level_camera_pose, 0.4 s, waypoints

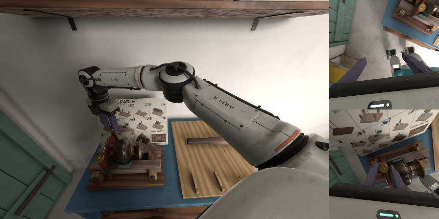R -250 384 374, 0 100 0, 91 0 -42, 41. L -318 251 -21, 0 100 0, 84 0 55, 128. Base. Head -33 35. Camera 598, 0 58 82, 100 0 0
R437596343500600500591500458041 L421563245500600500584500555128 B500500500 E500500

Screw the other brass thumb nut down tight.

R437596343499600501591500541041
